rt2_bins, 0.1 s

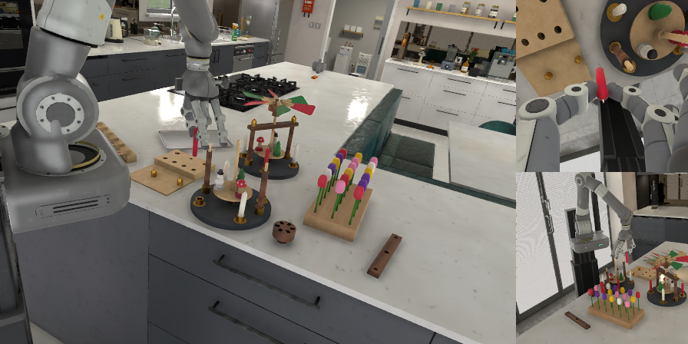R 427 195 202, 1 -6 -100, 8 -99 6, 7, tips 0 -16 175, 30 96 176, 0 14 177, -30 99 175. Base. Camera -23 -698 569, 56 71 -43, 82 -56 14

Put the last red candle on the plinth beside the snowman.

0 125 112 121 128 128 128 255 128 128 128 128 128 128 128 128 128 128 128 128 128 128 128
